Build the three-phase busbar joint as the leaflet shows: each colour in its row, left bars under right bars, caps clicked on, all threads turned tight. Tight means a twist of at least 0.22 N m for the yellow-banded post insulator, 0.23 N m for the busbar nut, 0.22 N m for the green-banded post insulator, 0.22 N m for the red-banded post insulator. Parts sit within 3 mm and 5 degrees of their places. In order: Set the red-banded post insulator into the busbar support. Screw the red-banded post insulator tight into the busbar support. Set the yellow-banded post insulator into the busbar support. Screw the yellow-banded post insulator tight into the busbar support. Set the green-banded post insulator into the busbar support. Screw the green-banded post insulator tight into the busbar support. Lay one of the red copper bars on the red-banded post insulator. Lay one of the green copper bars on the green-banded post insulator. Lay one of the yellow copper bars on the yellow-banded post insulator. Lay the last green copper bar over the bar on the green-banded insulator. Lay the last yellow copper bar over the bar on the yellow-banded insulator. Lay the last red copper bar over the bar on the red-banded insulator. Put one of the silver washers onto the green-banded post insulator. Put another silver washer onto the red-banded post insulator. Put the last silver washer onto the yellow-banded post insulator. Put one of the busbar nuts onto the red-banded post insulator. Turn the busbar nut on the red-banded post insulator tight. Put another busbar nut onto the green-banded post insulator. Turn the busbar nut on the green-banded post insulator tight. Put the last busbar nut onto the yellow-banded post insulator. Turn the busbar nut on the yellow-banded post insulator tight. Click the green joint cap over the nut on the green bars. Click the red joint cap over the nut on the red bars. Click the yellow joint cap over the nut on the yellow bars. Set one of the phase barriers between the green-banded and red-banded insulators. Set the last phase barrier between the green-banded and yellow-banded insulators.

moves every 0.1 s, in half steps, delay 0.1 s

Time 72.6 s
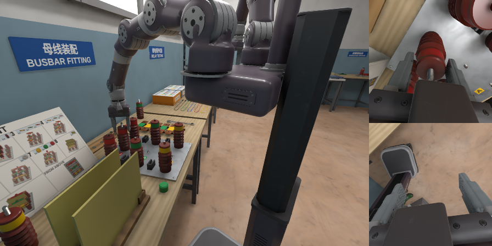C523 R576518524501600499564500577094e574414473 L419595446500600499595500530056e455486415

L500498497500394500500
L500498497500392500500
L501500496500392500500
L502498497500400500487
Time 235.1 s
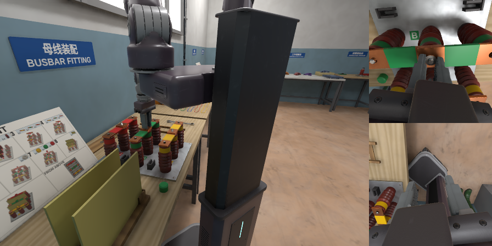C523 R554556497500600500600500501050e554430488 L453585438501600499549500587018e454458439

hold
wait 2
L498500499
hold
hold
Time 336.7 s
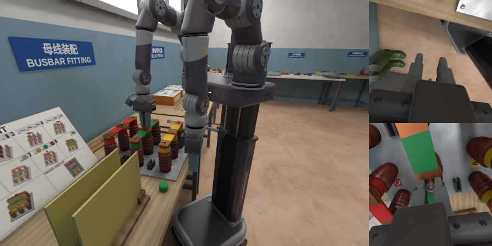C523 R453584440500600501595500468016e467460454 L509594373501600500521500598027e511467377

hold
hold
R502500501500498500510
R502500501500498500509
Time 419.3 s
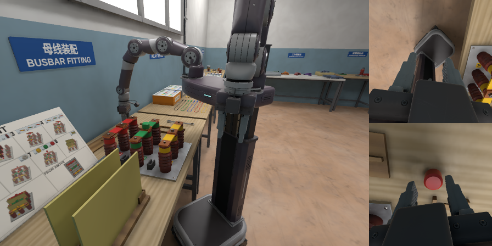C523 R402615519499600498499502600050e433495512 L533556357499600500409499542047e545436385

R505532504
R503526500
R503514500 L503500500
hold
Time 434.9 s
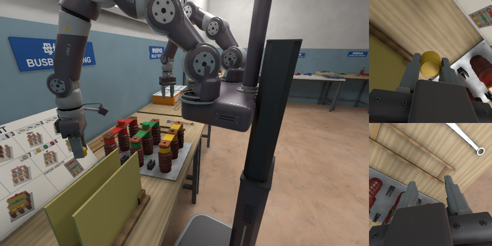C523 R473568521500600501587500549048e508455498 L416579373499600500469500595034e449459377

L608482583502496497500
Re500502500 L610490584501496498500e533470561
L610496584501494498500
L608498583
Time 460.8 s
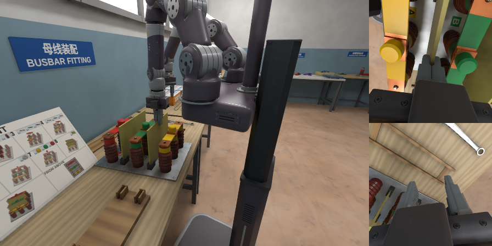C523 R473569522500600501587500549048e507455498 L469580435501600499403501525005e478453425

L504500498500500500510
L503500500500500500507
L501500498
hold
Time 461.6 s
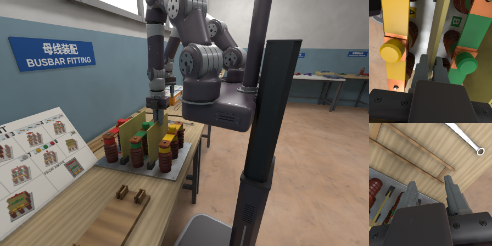C523 R473569522500600500587500549048e507455498 L469580435501600499403501525012e478454426

L501480498
L501462498500500500507
L501438498
L502420497500500500527
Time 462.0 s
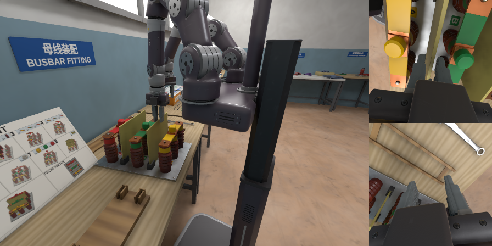C523 R473569522500600500587500549048e507455498 L469574435501600499403501525019e480450423

L502418497
L503426500500500500514
L501442498
L501458498
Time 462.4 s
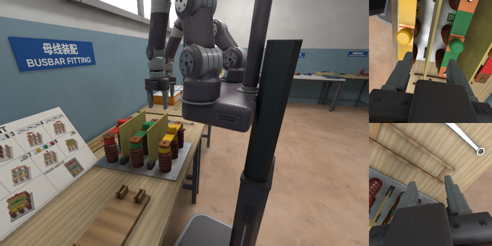C523 R473568521500600500587500549048e507455498 L469558435500600499403500525060e488439412

L501478498
hold
L501498498
hold
hold
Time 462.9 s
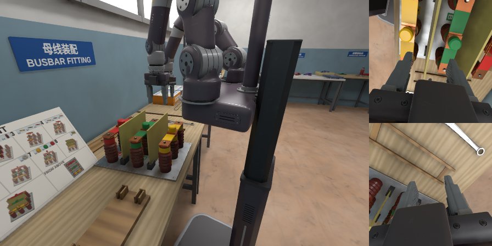C523 R473569522500600500587500549048e507455498 L469554435500600499403501525060e491436408

hold
L493498500
L480498503500500500495
L459508510
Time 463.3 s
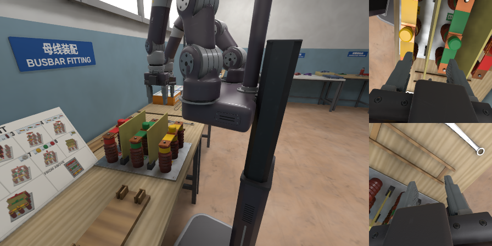C523 R473568522500600501587500549048e507455498 L468554435500600499403501525060e491436408

L437522516502500501478
L419536520
L408544522502500501472
L410544522
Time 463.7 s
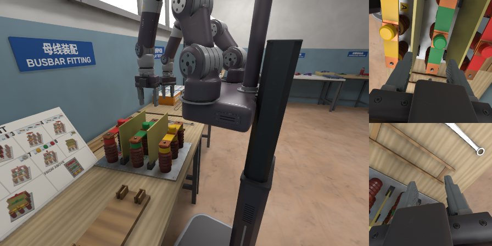C523 R473568522500600501587500549048e507455498 L456558438501600499403501525060e482441413

L421540517
L442530512
L463518508
L483508503
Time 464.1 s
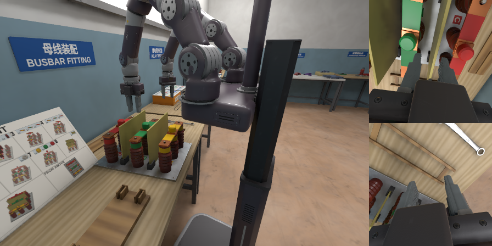C523 R473569522500600501587500549048e507455498 L440566442501600500403501525032e469451418

hold
L501498498500500503500
hold
hold
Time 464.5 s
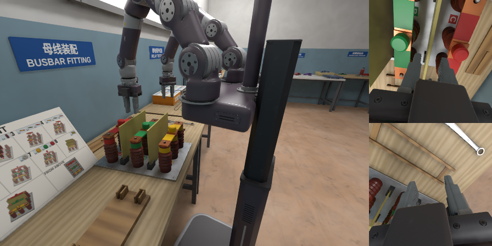C523 R473568522500600501587500549048e508455498 L436568443500600500403500525032e467453419

L500514500
L500528500
L501536498498500499500
L501536498
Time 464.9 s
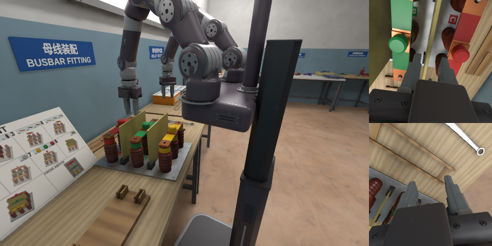C523 R473568522500600501587500549048e507455498 L436571443500600500403500525032e466455420

L501534498
L501528498
L501516498
hold
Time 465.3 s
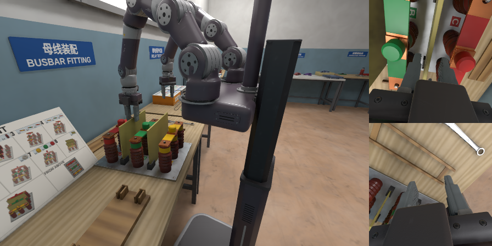C523 R473569522500600501587500549048e507455498 L436579443501600499403501525032e463460422

hold
L501498498500500500468
L501498498
hold
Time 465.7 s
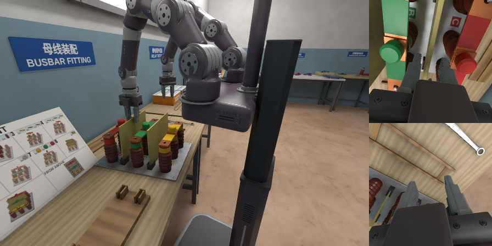C523 R473568522500600501587500549048e507455498 L436580443500600499403501525032e463461423

hold
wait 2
L501498498502500501510
L501498498502500501507
hold
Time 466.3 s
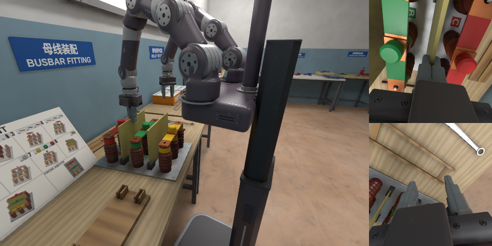C523 R473568522500600501587500549048e507455498 L436580443500600499403501525015e463461423

hold
hold
hold
L501480498
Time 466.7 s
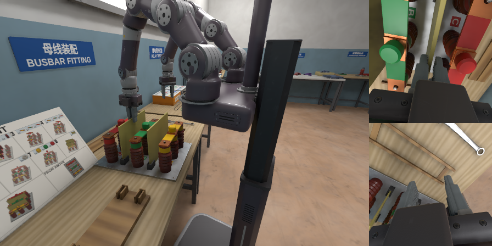C523 R473568522500600501587500549048e507455498 L436580443500600500403500525012e463461423

L501460498500500500507
L504436498
L504420498500500500527
L501418498
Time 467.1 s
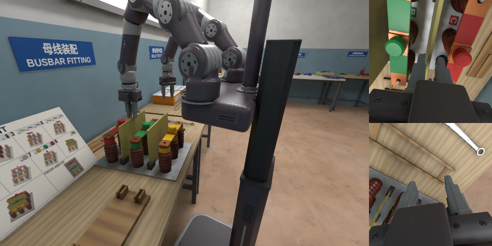C523 R473569522500600500587500549048e507455498 L436572443500600500403500525019e466455420

L501426498498500499514
L501442498
L501460498
L501478498
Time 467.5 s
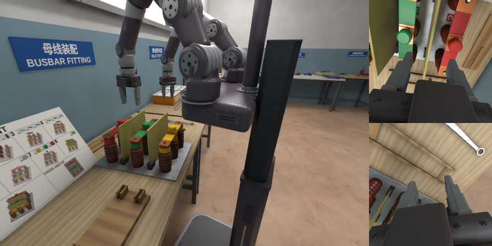C523 R473568522500600500587500549048e507455498 L436556443500600499403500525060e472446415

hold
hold
L501498498
L502498497
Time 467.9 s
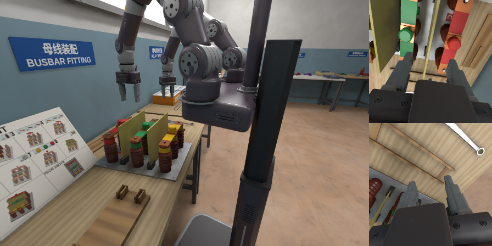C523 R473569522500600501587500549048e507455498 L436554443500600499403501525060e474445414

L504494484500502500500
L507490463500508500500
L513492431500528500500
L516498398502550501500
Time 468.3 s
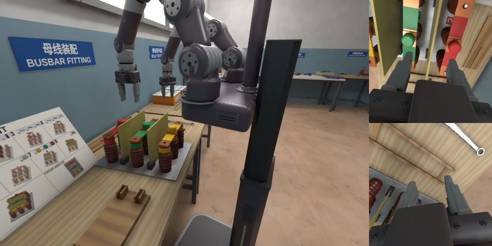C523 R473569522500600500587500549048e507455498 L437553437500600499405501530060e474444412

L520502376500572500500
L522506363499588502500
L523508359499596502500
L523510362497594500500
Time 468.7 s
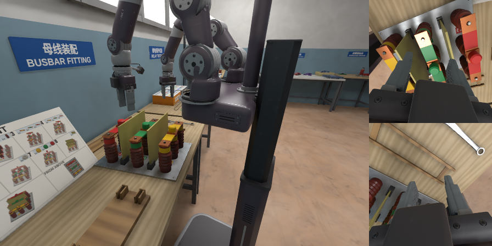C523 R473568521500600500587500549048e507455498 L441554411500600501435499576060e478438398

L523510369496586499500
L519508381496572502500
L515506407496544502500
L511504437496520499500
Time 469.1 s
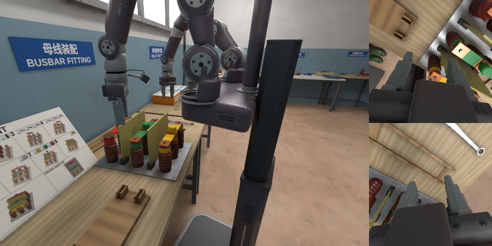C523 R473568521500600500587500549048e507455498 L446556385500600502487498599060e479437385

L507502466
L504500488497502500500
hold
hold
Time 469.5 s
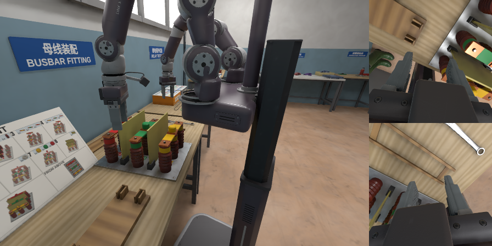C523 R473568521500600501587500549048e507455499 L447556379500600500493500600060e479437381

hold
hold
hold
hold
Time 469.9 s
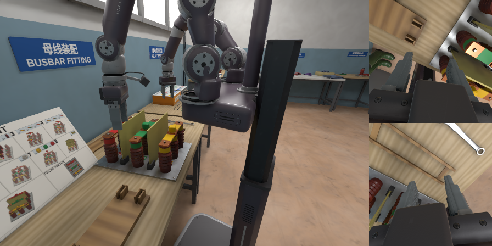C523 R473568521500600501587500549048e507455498 L447556379500600500493500600060e479437381

hold
hold
hold
hold
